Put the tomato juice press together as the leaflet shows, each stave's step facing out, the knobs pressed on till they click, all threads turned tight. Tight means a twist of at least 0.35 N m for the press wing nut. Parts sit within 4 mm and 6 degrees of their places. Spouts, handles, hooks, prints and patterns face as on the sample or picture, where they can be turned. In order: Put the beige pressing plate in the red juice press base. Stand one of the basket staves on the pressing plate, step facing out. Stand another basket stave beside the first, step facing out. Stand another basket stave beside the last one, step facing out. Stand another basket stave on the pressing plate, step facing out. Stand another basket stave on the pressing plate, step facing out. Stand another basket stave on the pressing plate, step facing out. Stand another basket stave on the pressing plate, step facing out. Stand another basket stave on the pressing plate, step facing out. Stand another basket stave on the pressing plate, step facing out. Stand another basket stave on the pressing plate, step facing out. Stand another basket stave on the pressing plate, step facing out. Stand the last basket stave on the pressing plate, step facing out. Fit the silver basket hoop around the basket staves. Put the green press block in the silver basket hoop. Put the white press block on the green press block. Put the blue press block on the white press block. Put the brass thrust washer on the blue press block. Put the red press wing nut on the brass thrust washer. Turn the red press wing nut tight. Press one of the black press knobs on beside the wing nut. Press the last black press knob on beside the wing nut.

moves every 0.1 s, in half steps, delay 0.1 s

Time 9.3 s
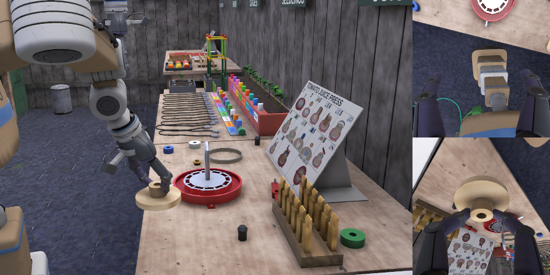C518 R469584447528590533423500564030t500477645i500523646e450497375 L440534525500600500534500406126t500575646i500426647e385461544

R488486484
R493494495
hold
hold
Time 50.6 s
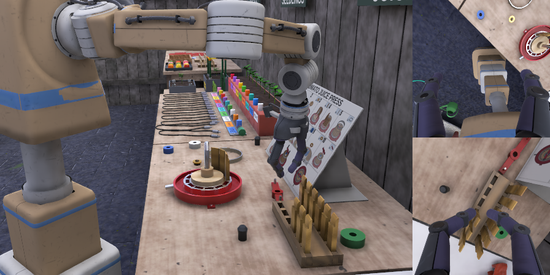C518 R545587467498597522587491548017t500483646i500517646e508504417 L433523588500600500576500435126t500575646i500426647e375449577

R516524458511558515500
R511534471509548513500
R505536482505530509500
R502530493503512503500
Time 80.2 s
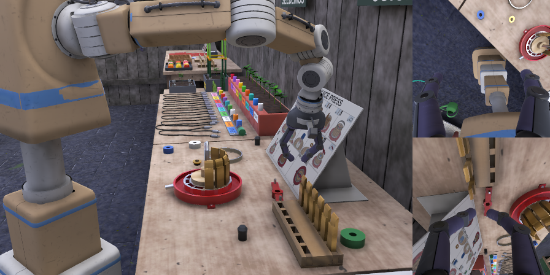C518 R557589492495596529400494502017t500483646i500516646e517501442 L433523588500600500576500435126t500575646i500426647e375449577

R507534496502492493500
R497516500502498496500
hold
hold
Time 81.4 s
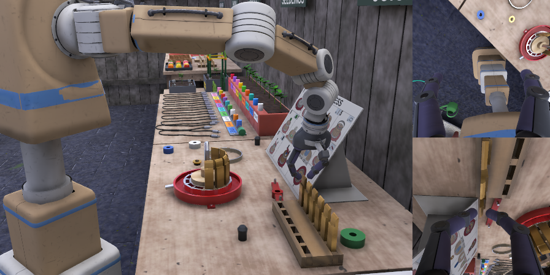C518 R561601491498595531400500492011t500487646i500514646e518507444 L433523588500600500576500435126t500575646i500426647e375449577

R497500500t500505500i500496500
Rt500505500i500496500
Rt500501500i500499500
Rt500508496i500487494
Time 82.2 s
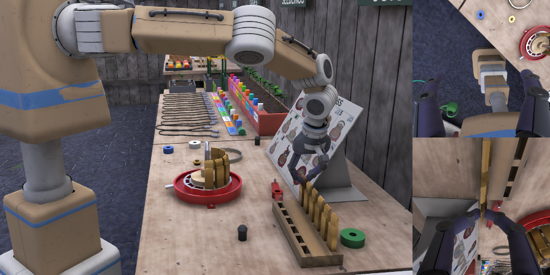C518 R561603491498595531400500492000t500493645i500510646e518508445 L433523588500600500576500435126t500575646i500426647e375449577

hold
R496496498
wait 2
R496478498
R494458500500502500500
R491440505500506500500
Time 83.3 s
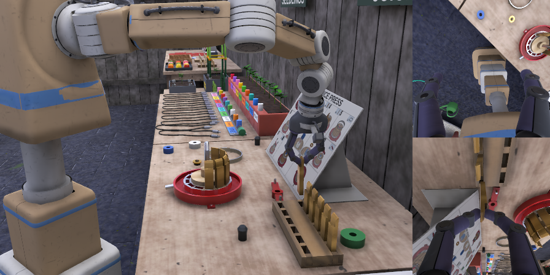C518 R559589494501595531400501501000t500493645i500510646e517502440 L433523588500600500576500435126t500575646i500426647e375449577

R442488582500540500500
R434494594501546501500e506498548
R428494600501550501500e508496566
R427492598501550501500e504496585
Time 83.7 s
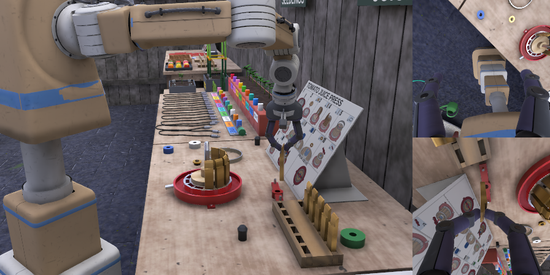C518 R548586511509595529405500530000t500493645i500510646e518501444 L433523588500600500576500435126t500575646i500426647e375449577

R424494598501550501500
R421494595501550501500
R419494592501550501500
R413494589501550501500
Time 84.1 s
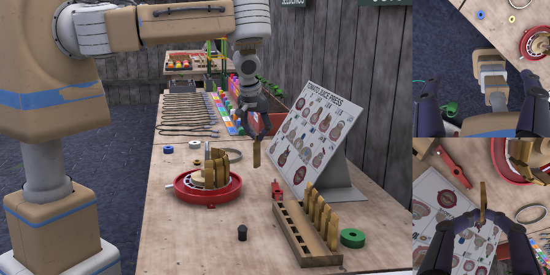C518 R533586532519595525422499562000t500493645i500510646e518500464 L433523588500600500576500435126t500575646i500426647e375449577

R409492582500550500500e452498629
R403492571500550500500e437480627
R402494553501546499500e431470608
R409494528501540499500e438472580
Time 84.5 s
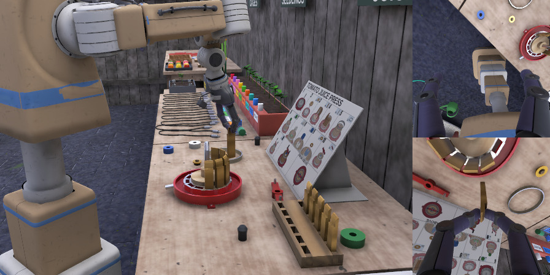C518 R514585550526595516450499587000t500493645i500510646e508499491 L433523588500600500576500435126t500575646i500426647e376449577

R419496503501536501500e447474558
R433504479501532501500e463478536
R449514468500528500500e473486524
R469528466500526500500e485508516
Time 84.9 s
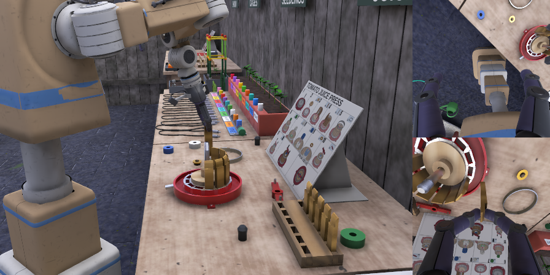C518 R497585552530595509475498597000t500493645i500510646e497493505 L433523588500600500576500435126t500575646i500426647e376449576

R486536470501524501500e497526508
R503532470e507522496
R514520474499504501500e513516491
R512506484
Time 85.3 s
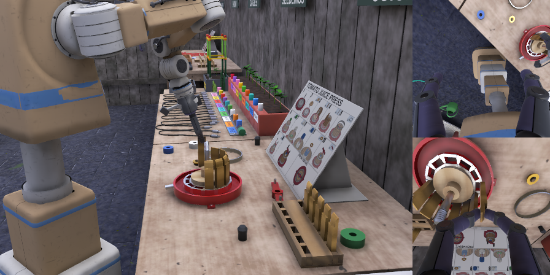C518 R493592546531595505490498600000t500493645i500510646e496495506 L433524588500600500576500435126t500575646i500426647e376450576

hold
hold
hold
hold
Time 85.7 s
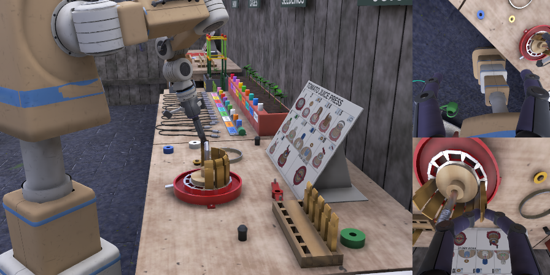C518 R495593544531595504491499600000t500493645i500510646e498496505 L433524588500600500576500435126t500575646i500426647e376448577

hold
R499498499
R500498497
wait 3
R499498499501502499500
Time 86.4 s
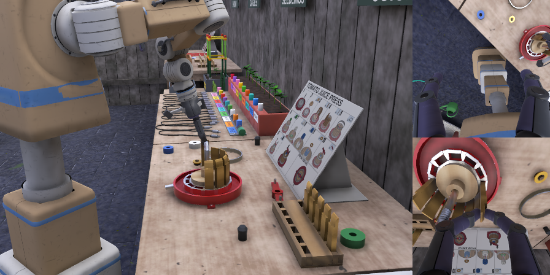C518 R495594543531595504491499600000t500493645i500510646e498496505 L433523588500600500576500435126t500575646i500426647e376448577

R499500499504504499500
R497504497
R497506497
R499508499
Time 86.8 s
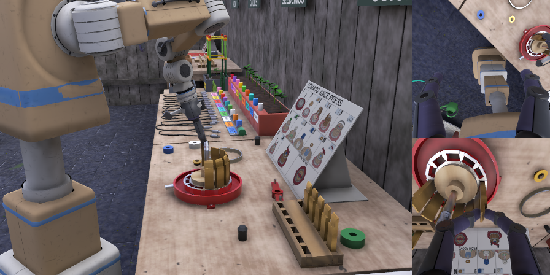C518 R496595543531595505492497600000t500493645i500510646e498497504 L433523588500600500576500435126t500575646i500426647e376448577

R499508499
R497508497
R497508497
R499508499
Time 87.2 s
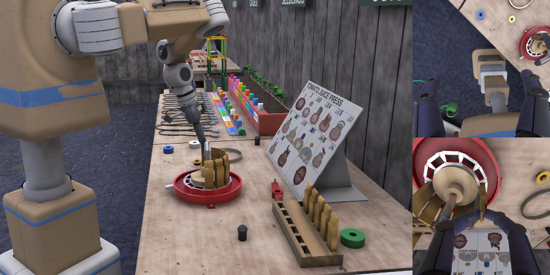C518 R496597543531595505492497600000t500493645i500510646e498499505 L433523588500600500576500435126t500575646i500426647e376448577

R499508499t500513494i500478489
R499506499t500504498i500493497
R499504499t500499500i500501500
Rt500497500i500503500
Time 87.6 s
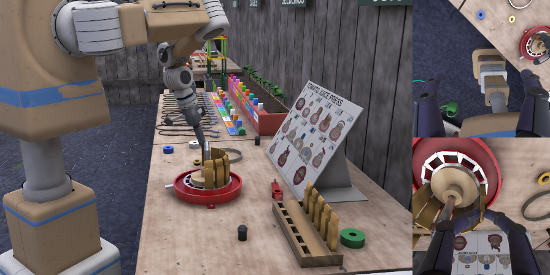C518 R496599543531595505492497600002t500492645i500511646e498500505 L433523588500600500576500435126t500575646i500426647e376448577

Rt500496500i500504500
hold
Rt500497500
R496492498t500497500
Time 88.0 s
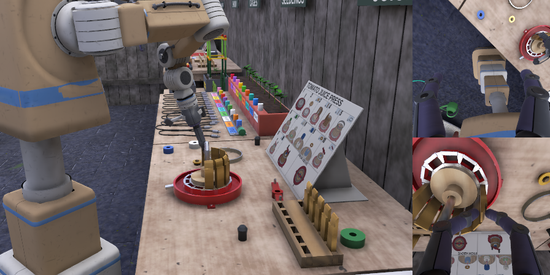C518 R496599543531595505492497600010t500488645i500514646e498501505 L433523588500600500576500435126t500575646i500426647e376448577

R496478498t500497500
R499460499500498500500t500496500i500501500
R502440496499490501500
R503430492497480503500
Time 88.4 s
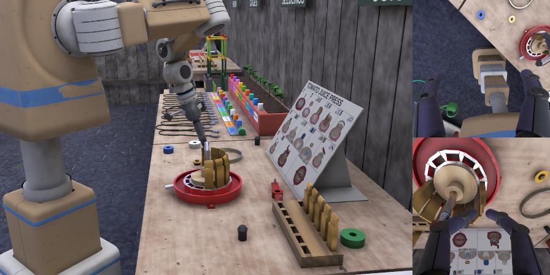C518 R496594543531595506491497600014t500484645i500515646e499498504 L433523588500600500576500435126t500575646i500426647e376448577

R515434481497474503500i500501501
R528450472497472503500e531458448
R540470458496468504500t500500501
R554488446496466504500
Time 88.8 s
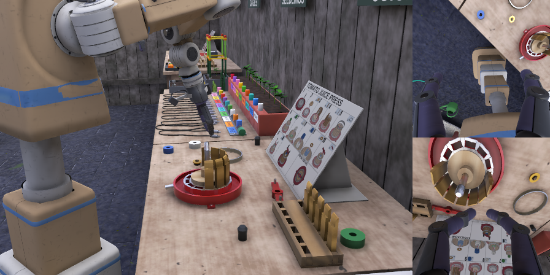C518 R500581539527596510471498596017t500483645i500516647e504488495 L433523588500600500576500435126t500575646i500426647e376448577

R569500433496458504500
R579504423496452504500
R579506421498450504500
R582506418500448503500
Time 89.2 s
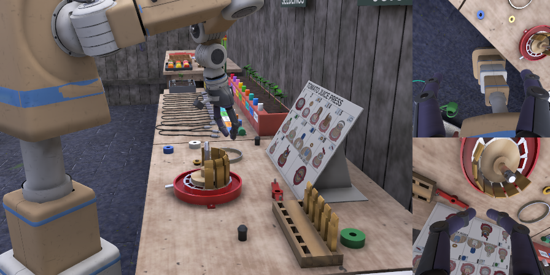C518 R516582524520597515442499582017t500483646i500516647e514487473 L433523588500600500576500435126t500575646i500426647e376448577

R582506418500446500500e512536379
R581506419500446500500e502538391
R584508419501448499500e493530412
R582506421503448497500
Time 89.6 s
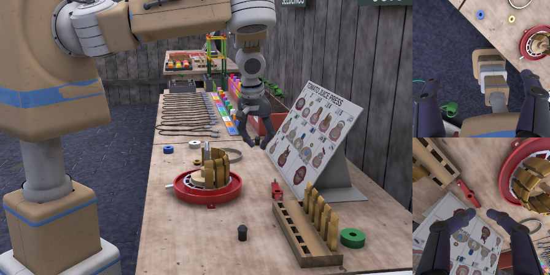C518 R534584507511597522415497553017t500483646i500516647e517494445 L433523588500600500576500435126t500575646i500426647e375449577

R584506419502446496500
R579506423503448495500
R570508429504454496500
R560510441504460496500e504520510
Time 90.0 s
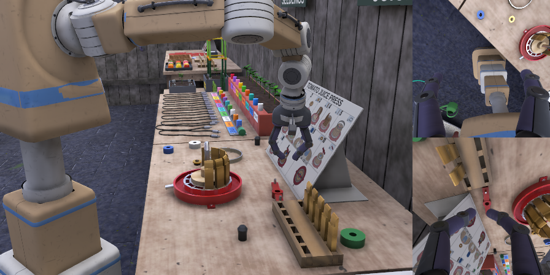C518 R552586490503596528402498517017t500483646i500516647e515498433 L433523588500600500576500435126t500575646i500426647e375449577

R545524454504464496500
R530536468504472496500
R517538482502482496500
R503532492
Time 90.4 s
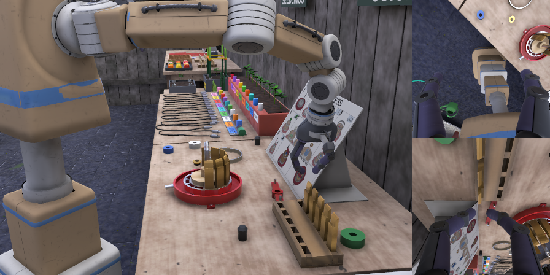C518 R561593481497595531400499494017t500483646i500516647e516502436 L434523588500600500576500435126t500575646i500426647e375449577

R497518497
hold
hold
R497496500
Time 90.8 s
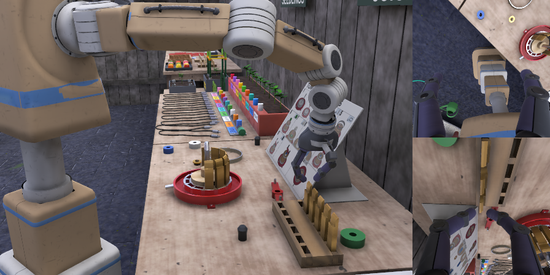C518 R562597480497595531400500492017t500483646i500516647e517504437 L433523588500600500576500435126t500575646i500426647e375449577

hold
R497498500
R497508500
R494518500t500506500i500494500
R496522501
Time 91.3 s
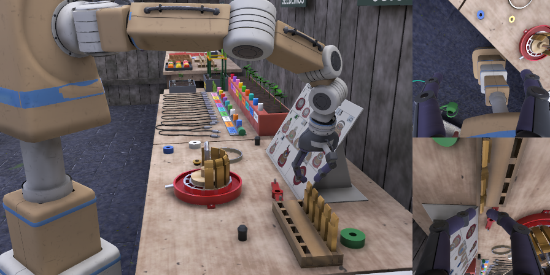C518 R562598480498595531400500492017t500483646i500516647e517505438 L433523588500600500576500435126t500575646i500426647e375449577

R496518501t500506500i500494500
R496508501t500506500i500494500
Rt500506500i500494500
Rt500505498i500492497
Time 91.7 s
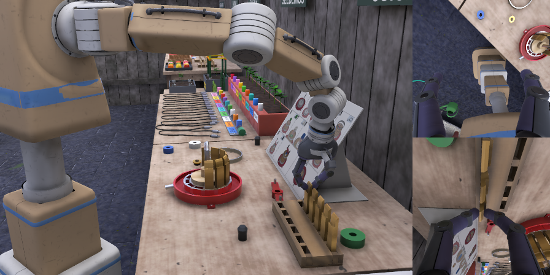C518 R562602481498595531400500492004t500490647i500511647e517507439 L433523588500600500576500435126t500575646i500426647e375449577

Rt500512493i500481489
R497494500t500519488i500470481
R497478500t500521488i500470481
R496460501i500470482
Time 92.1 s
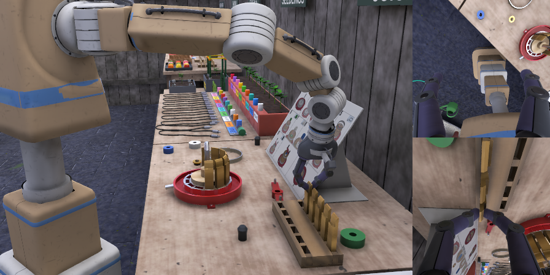C518 R562602481498595531400500492001t500491646i500509646e517507439 L433523588500600500576500435126t500575646i500426647e375449577

R493442507501504499500
R488434514500508500500
R482442527500510500500
R473456548500514500500
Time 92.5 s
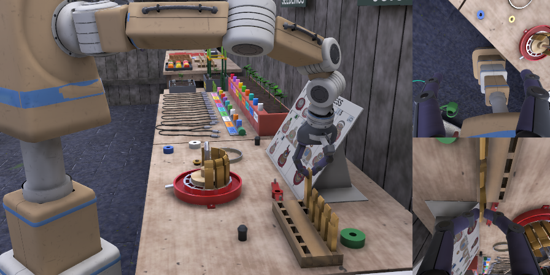C518 R561592482499595531400500495000t500492646i500509646e516502435 L433523588500600500576500435126t500575646i500426647e375449577

R459464571500520500500
R449466584500524503500
R437466592500526503500
R433468590501526501500
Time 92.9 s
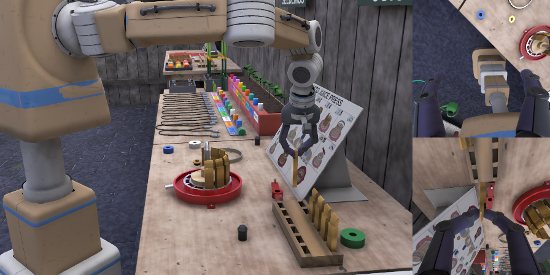C518 R554584496503595531400500510000t500492646i500509646e516500436 L433523588500600500576500435126t500575646i500426647e375449577

R425466587501526501500e506480546
R419466584501528501500
R415466576500528500500
R410466570500528500500
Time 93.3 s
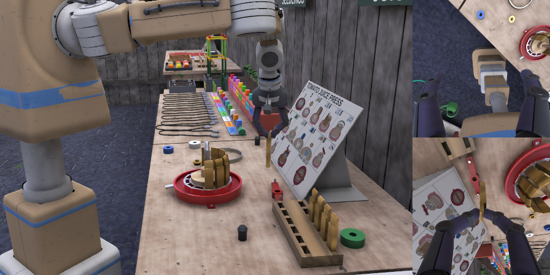C518 R539577515509595530404500529000t500492646i500509646e517496444 L433524588500600500576500435126t500575646i500426647e375449577

R406466563501528501500
R404470557500526503500
R402478550500526503500
R398486546501526501500e480468591
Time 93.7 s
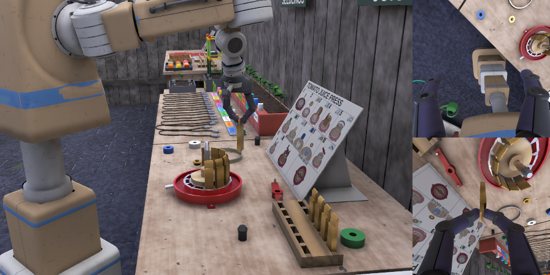C518 R520571530515595527412500548000t500492646i500509646e517492459 L433523588500600500576500435126t500575646i500426647e376449577

R394492541501526501500e466456600
R393496534500526503500e455454602
R407502525500524503500e451466589
R423512516500520500500e453478577
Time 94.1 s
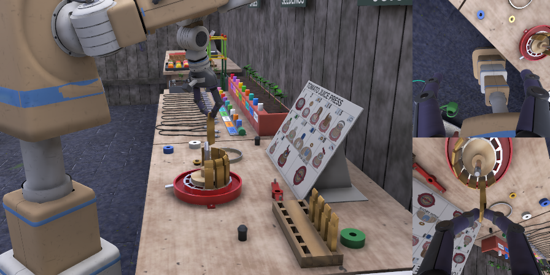C518 R498569539519595525423499563000t500492646i500509646e511483481 L433523588500600500576500435126t500575646i500426647e376448577

R443528508500516500500e463500563
R459544508501516501500e473522554
R479564503501518501500
R492576500501520501500
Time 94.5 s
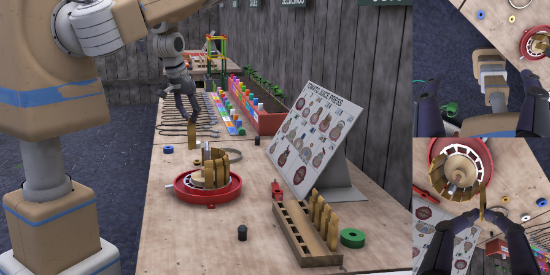C518 R485576542522595522432499573000t500492646i500509646e502482495 L433523588500600500576500435126t500575646i500426647e376448577

R500568497501516501500
R507552496500512500500
R517534492500508500500
R520518493
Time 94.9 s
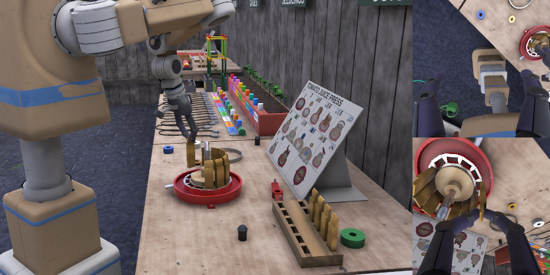C518 R485591542524595519442499581000t500492646i500509646e501494501 L433524588500600500576500435126t500575646i500426647e376448577

R514506495
hold
hold
hold
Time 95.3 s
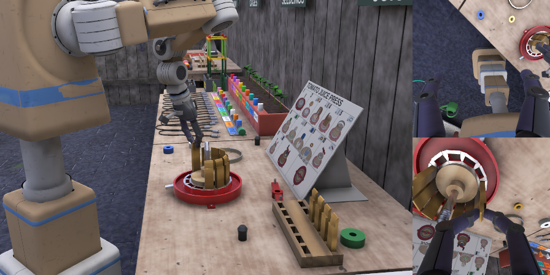C518 R488594541524595519443498582000t500492646i500509646e503496499 L433523588500600500576500435126t500575646i500426647e376448577

hold
R499498499
R499500499
R499502499
R497504500
R497506500
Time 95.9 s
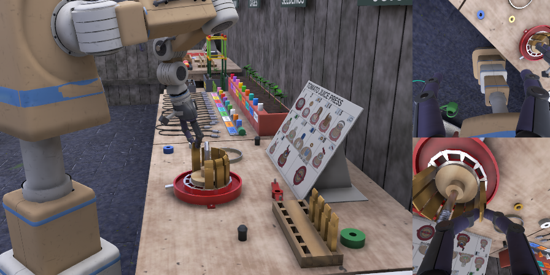C518 R488594541524595519443498582000t500492646i500509646e503496499 L433523588500600500576500435126t500575646i500426647e376448577

R499508499
R499508499
R499508499
R497508500
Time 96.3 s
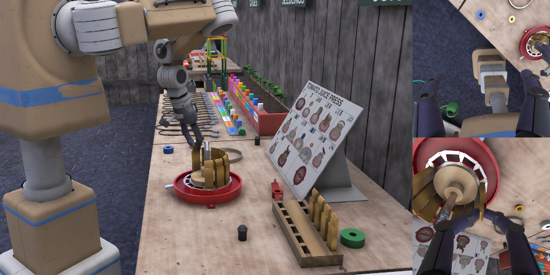C518 R489596541524595519443498582000t500492646i500509646e503498499 L433523588500600500576500435126t500575646i500426647e376448577

R497508500t500518490i500472484
R496506498t500508496i500487494
R497504497t500499500i500501500
Rt500497500i500503500
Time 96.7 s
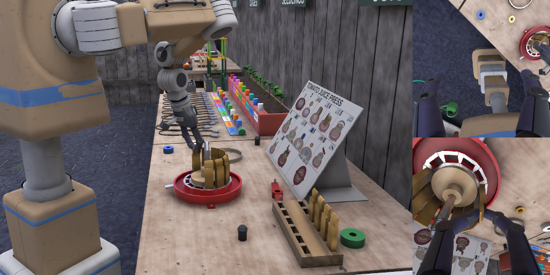C518 R488599541524595519443498582001t500492646i500509646e503500499 L433523588500600500576500435126t500575646i500426647e376448577

Rt500496500i500504500
R497498500t500494500i500505500
hold
Rt500497500
